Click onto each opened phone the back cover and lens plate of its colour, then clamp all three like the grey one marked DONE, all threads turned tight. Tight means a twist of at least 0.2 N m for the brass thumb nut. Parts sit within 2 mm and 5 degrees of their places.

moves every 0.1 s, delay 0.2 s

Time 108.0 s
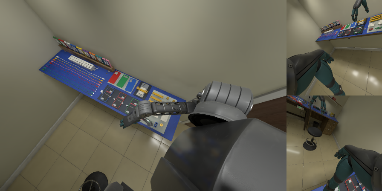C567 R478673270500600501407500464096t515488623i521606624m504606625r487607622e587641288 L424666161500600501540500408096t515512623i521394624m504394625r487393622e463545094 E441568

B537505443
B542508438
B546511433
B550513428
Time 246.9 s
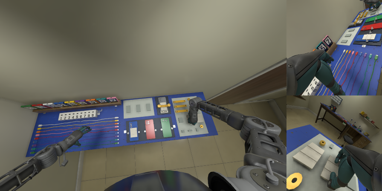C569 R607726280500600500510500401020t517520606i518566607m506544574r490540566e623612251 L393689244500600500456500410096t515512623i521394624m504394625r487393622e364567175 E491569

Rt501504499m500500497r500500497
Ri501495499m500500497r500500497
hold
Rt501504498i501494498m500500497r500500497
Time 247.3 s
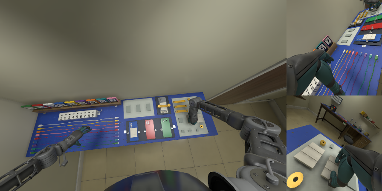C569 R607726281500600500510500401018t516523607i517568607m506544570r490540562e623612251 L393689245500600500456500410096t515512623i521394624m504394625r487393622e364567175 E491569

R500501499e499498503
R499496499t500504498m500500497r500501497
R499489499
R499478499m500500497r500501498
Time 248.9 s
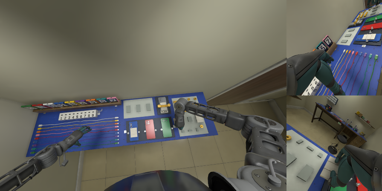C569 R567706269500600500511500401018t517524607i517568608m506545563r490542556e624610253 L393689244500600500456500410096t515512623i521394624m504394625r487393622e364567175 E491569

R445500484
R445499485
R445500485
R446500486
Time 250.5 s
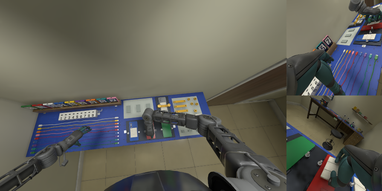C569 R515718255500600500511500401018t516524607i517568608m506545562r490543555e586634259 L393689244500600500456500410096t515512623i521394624m504394625r487393622e364567175 E491569

R496504499501500488500
R496504500501501487500
R497505500501501488500
R500508500501501492500
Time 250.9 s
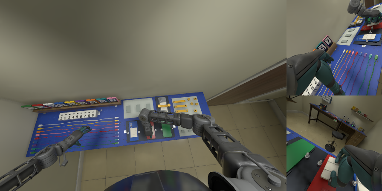C569 R514719255514599501511499401018t516524607i517568608m506545562r490543555e579635260 L393689244500600500456500410096t515512623i521394624m504394625r487393622e364567175 E491569

R502511500501500496500
R503511500
R502509500i501495498
R501505500t500501500i500498500
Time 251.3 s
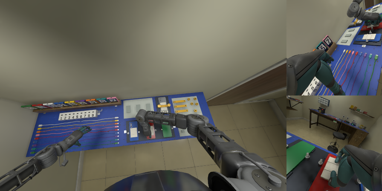C569 R514722255524597502510499400018t516524607i517568608m506545562r490543555e572636260 L393689244500600500456500410096t515512623i521394624m504394625r487393622e364567175 E491569

Rt500499500i500501500
Rt500496500i500503500
Rt499494500i499506500
Rt500495500i499506500m500499505r500498504
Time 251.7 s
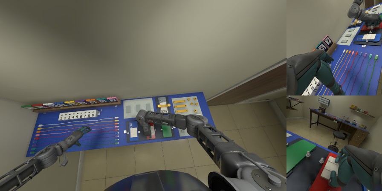C569 R515724255524597502510500400018t516524607i517569608m506545562r490543555e571636260 L393689244500600500456500410096t515512623i521394624m504394625r487393622e364567175 E491569

Rt499497500m500499506r500497506
Rm500500506r500498508
Rt500499500m500500506
R500496500m500500506r500500504
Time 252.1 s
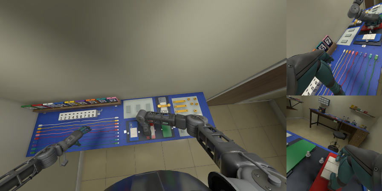C569 R515724255524597502510500400026t516518607i516575608m506544567r490541560e571636260 L393689244500600500456500410096t515512623i521394624m504394625r487393622e364567175 E491569

R500491500t501499500r500500503
R500486500t501501500
R500484500
R500485501t500501500
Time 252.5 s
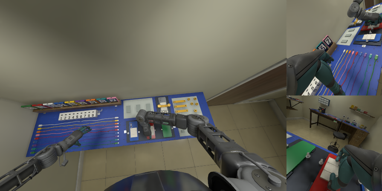C569 R514722255524597502510500401027t516517607i516575608m506544574r490541565e572636260 L393689244500600500456500410096t515512623i521394624m504394625r487393622e364567175 E491569

R500488501
R500493500
hold
hold
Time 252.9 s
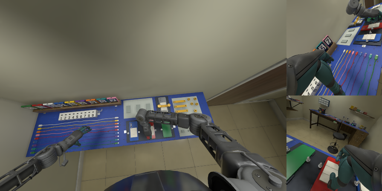C569 R515716255524597502510500401026t516518607i516575608m506544574r490541566e575635261 L393689244500600500456500410096t515512623i521394624m504394625r487393622e364567175 E491569

hold
R499500500
R497500499e496498503 B500498500
R494500499e494499503 B500495500
R492500500 B500491500
R491500499 B499489500
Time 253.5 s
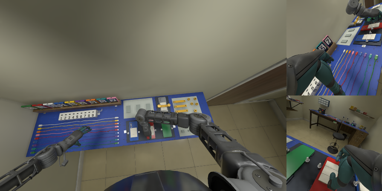C569 R514716255524597502510500401026t516518607i516575608m506544574r490541566e575634262 L393689244500600500456500410096t515512623i521394624m504394625r487393622e364567175 E491569

R488499499 B499487500
R486500498 B500486500
R485500499 B500485500
R485500499 B499485500
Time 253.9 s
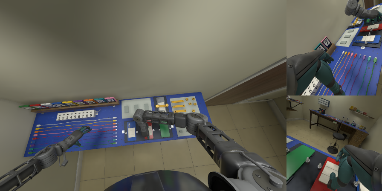C569 R512713253524597502510499401026t516518607i516575608m506544574r490541566e572632261 L396687242500600500456500410096t515512623i521394624m504394625r487393622e366565173 E491569

R484500497 B499485500
R485500499 B499486500
R486500499 B499487500
R488500498 B500488500
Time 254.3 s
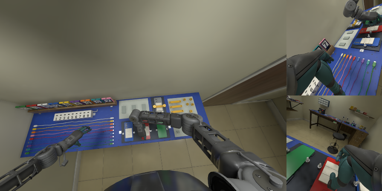C569 R506718257524597502510499401026t516518607i516575608m506544574r490541566e567637265 L397691247500600500456500410096t515512623i521394624m504394625r487393622e366569178 E491569

R490500499 B500490500
R493500501 B499493500
R495500498 B499495500
hold
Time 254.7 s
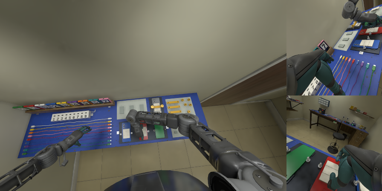C569 R497715249524597502510500401026t516518607i516575608m506544574r490541566e558634256 L393688240500600500456501410096t515512623i521394624m504394625r487393622e363566170 E491569

hold
hold
hold
hold
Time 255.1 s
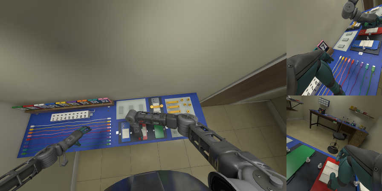C569 R497716252524597502510500401026t516518607i516575608m506544574r490541566e558636260 L393689243500600500456500410096t515512623i521394624m504394625r487393622e364568174 E491569

hold
L500499500
R500499500e503505502 Le500499500
Re504509503 Le500500499
Re505511503 Le501500499
Re505512503 Le501500499
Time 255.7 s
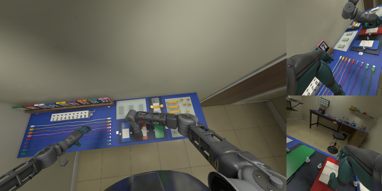C569 R497716252524597502510500401026t516518607i516575608m506544574r490541566e559636260 L393689243500600500456500410096t515512623i521394624m504394625r487393622e364567174 E491569

Re505513504 Le501500499
Re505513504 Le501500499
R500500500e504511503 Le502500499
Re503509502 L500500500e501501500
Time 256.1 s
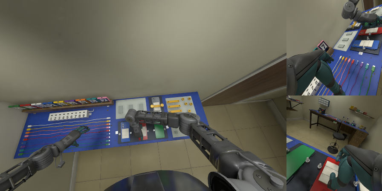C569 R496709254524597502510500400026t516518607i516575608m506544574r490541566e560635263 L392683246500600500456500410096t515512623i521394624m504394625r487393622e362561176 E491569

R500501500 L500501500
hold
L500500501
hold
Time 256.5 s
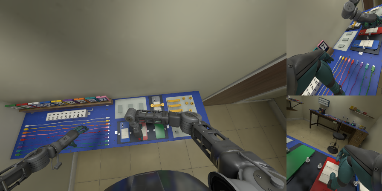C570 R497706250524597502511500401026t516518607i516575608m506544574r490541566e562635260 L394679240500600500457500410096t515512623i521394624m504394625r487393622e366557170 E491569

hold
hold
R502492500
R506483501t500499500i500501500
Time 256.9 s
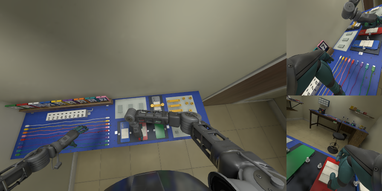C570 R497706250524597502511500401026t516518607i516575608m506544574r490541566e562635260 L394679240500600500457500410096t515512623i521394624m504394625r487393622e366557170 E491569

R517477505500500501500
R530478508500500502500
R542486510499500502500
R549495511499500502500
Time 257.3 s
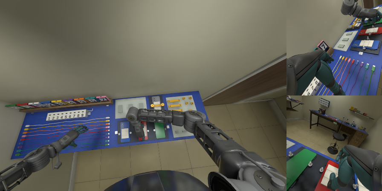C570 R502699251523597502511500401028t516518607i516576608m506544574r490541566e567634262 L394679240500600500457500410096t515512623i521394624m504394625r487393622e366558170 E491569

R553499512499500503500
R554500513500500503500
R554501513500500503500
R553501513499500503500
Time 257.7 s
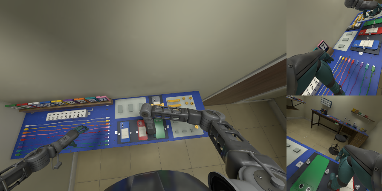C570 R523696256519598502511500401028t516517607i516576608m506544574r490541566e588629262 L394679240501600500457500410096t515512623i521394624m504394625r487393622e366558170 E491569

R554500513499499503500
R554500513499499503500
R554500512500500503500
R554500513500500503500
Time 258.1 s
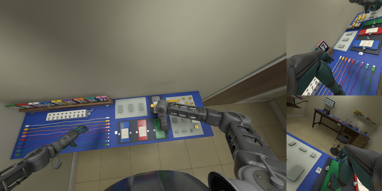C570 R545696262514599501512500401028t516517607i516576608m506544574r490541566e607621258 L394679240501600500457501410096t515512623i521394624m504394625r487393622e366558170 E491569

R554500513500500503500
R554501513500500503500
R554501513499500503500
R554500513499500503500
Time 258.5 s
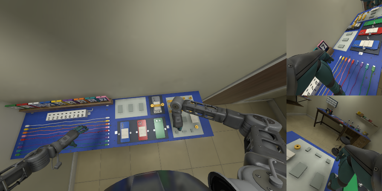C570 R568696267509600501512500401028t516517607i516576608m506544574r490541566e623611253 L394679240501600500457501410096t515512623i521394624m504394625r487393622e366558170 E491569

R554500513500500503500
R554500513500500503500
R552502512500499503500
R549505512500499503500
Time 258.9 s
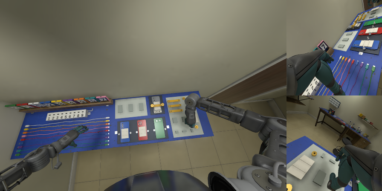C570 R590696273504600500512500401028t516517607i516576608m506544574r490541566e632601247 L394679240501600500457500410096t515512623i521394624m504394625r487393622e366558170 E491569

R538517509500500502500
R527527506500500501500
R513528503
R506521501
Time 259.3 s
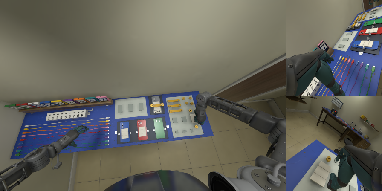C570 R609701277500600500512500401028t516517607i516576608m506544574r490541566e636596244 L394679240501600500457500410096t515512623i521394624m504394625r487393622e365558170 E491569

R502512501
hold
R500500500
hold
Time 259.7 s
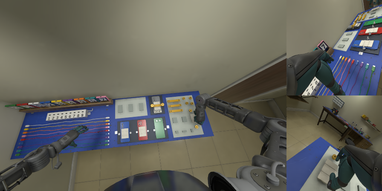C570 R611709278500600500513500401028t516517607i516576608m506544574r490541566e633601245 L394679240500600500457500410096t515512623i521394624m504394625r487393622e366558170 E491569

R500501500
R500505500500501500500
R500510501
R499514501500501500500
R500515501
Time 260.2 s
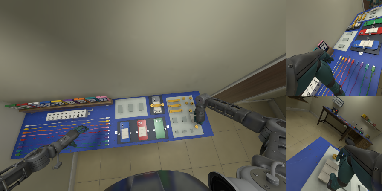C570 R611710278500600500512500401028t516517607i516576608m506544574r490541566e633601245 L394679240500600500457500410096t515512623i521394624m504394625r487393622e366558170 E491569

R500513500
R500509500501500500500
R500505500
hold
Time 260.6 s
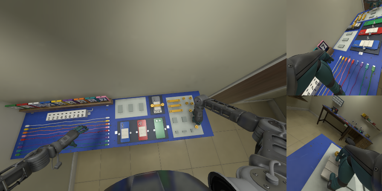C570 R611716278500600500511500401028t516517607i516576608m506544574r490541566e630605246 L394679240500600500457500410096t515512623i521394624m504394625r487393622e366558170 E491569

hold
Rt500505500i500495501
Rt501505500
hold
Ri501495501
hold
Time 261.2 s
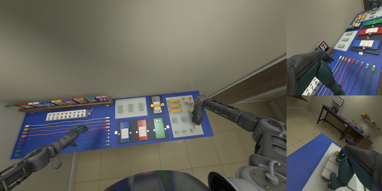C570 R611716278500600500511500401023t516521606i517573607m506544574r490541566e630606246 L394679240501600500457500410096t515512623i521394624m504394625r487393622e366558170 E491569

Rt500498500i501495500
Rt499496500i500495500
hold
Rt500502500i500499500
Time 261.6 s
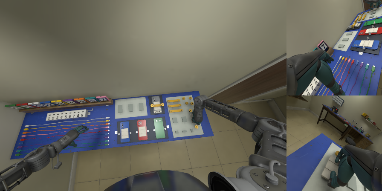C570 R611716278500600500511500401019t517522606i518568607m506544574r490541566e630606246 L394679240501600500457500410096t515512623i521394624m504394625r487393622e366558170 E491569

Rt500505499i500499499m500500498r500500498
Rm500500497r500500497
Rt500504499i500496499m500500497
Ri501494499m500500497r500500497
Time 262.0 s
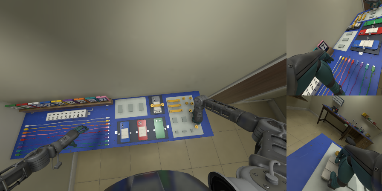C570 R612716278500600500511500401019t516522606i517567607m506544574r490541566e630606246 L394679240501600500457500410096t515512623i521394624m504394625r487393622e366558170 E491569

Rt501504499m500500497r500500497
hold
R499498499m500500497r500500497e502496503
R499493498
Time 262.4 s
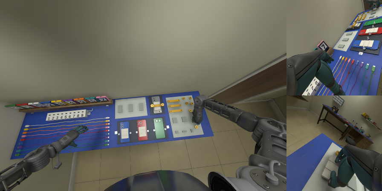C570 R611716278500600501511501401018t517523607i517568607m506544569r490541562e630606246 L394679240501600500457500410096t515512623i521394624m504394625r487393622e366558170 E491569

R499484499i501493497m500500497r500501497
R499474499
R494467499t499504498m500500497r500501498
R488461497i501494498r500501498
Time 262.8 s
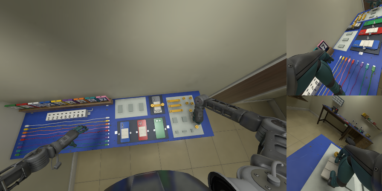C570 R611712278500600500511500401018t518523607i517568608m506544566r490541559e632602246 L394678240500600500457500410096t515512623i521394624m504394625r487393622e366557170 E491569

R476466493
R463480489m500501499
R452493485
R447498484
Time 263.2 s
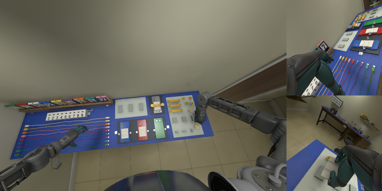C570 R606698276501600501511501401018t517523607i517568608m506544564r490542556e636594243 L394679240501600500457500410096t515512623i521394624m504394625r487393622e366557170 E491569

R447500484
R446500483
R446500483
R446500483499499501500
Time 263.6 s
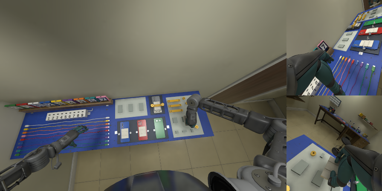C570 R585696270501600501511501401018t517524607i517568608m506545563r490543556e633599246 L394679240500600500457500410096t515512623i521394624m504394625r487393622e366557170 E491569

R446500483e477523514
R446500484
R447500484500500500500
R448501484
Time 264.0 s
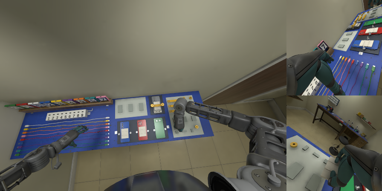C570 R562696262500600500512500401018t517524607i517568608m506545563r490543556e625609250 L394679240500600500457500410096t515512623i521394624m504394625r487393622e366557170 E491569

R454508486
R464520489
R476526492
R488524496
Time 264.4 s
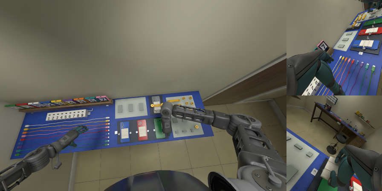C570 R541697256500600500512500401018t517524607i517568608m506545563r490543556e613620255 L394679240500600500457500410096t515512623i521394624m504394625r487393622e366557170 E491569

R496516499
R500507500
Rt498503498i501493497
hold
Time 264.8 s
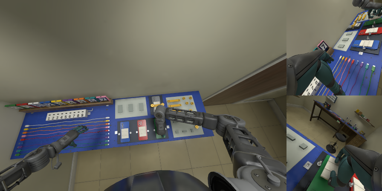C570 R534707254500600500512500401018t517524607i517568608m506545563r490543556e605626255 L394679240500600500457500410096t515512623i521394624m504394625r487393622e366557170 E491569

R500500501
R500501501500499499500
R499501500500499497500
R498502500501500493500
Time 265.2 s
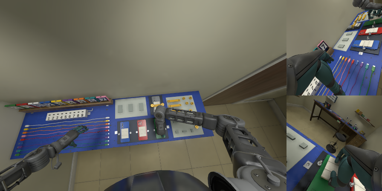C570 R534707254500600500512500401018t516524607i517568608m506545563r490543556e605626255 L394679240500600500457500410096t515512623i521394624m504394625r487393622e366557170 E491569

R497504500501500489500
R496504500500500488500
R496504500500499489500
R499506500501499491500
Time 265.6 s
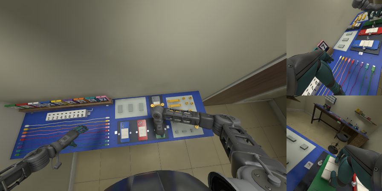C570 R534708254509600501513500401018t516524607i517568608m506545563r490543556e601628256 L394679240500600500457500410096t515512623i521394624m504394625r487393622e366557170 E491569

R501511500501500494500
R503512500
R503511500
R502507500t500502499i501497499
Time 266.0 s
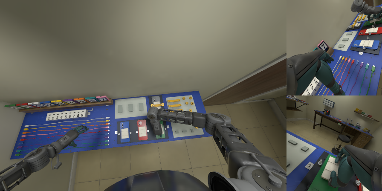C570 R533711254522597501513499401018t516524607i517568608m506545563r490543556e594630258 L394679240500600500457500410096t515512623i521394624m504394625r487393622e366557170 E491569

Rt501500500i500499500
Rt500498500i500502500
Rt499495501i499504500
Rt498492501i499508500m500499503r500499502
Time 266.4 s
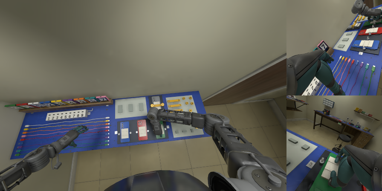C570 R534714254523597502513499401018t516524607i518568608m506545563r490543556e593631257 L394679240500600500457500410096t515512623i521394624m504394625r487393622e366557170 E491569

Rt498492500i499506499m500499507r500499505
Rm500498507r500497506
Rt499496499m500499507r500498506
R500499501499500500500t500496499m500500505r500499505
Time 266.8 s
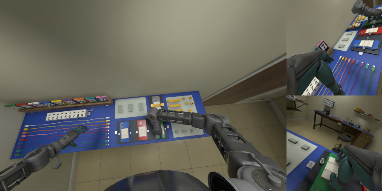C570 R534714254523597502513499401027t515518607i517575608m506544567r490541559e593631257 L394679240500600500457500410096t515512623i521394624m504394625r487393622e366557170 E491569

R500494501r500500504
R500489500t501498499
R500485500t501502499m500500501
R500484500t501503499
